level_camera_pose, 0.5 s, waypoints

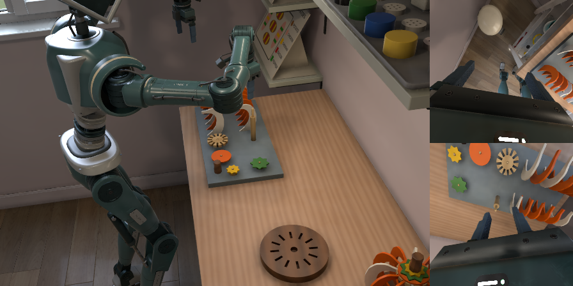R 44 828 1417, -1 100 0, -60 0 80, 46. L -176 798 1868, 0 100 0, 52 0 -86, 110. Base. Camera 1902, -4 59 81, 100 7 0
R511707604499600500440500580046 L456700717500600500552500414110 B500500500

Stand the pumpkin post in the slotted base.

R519717603500600500438500578046
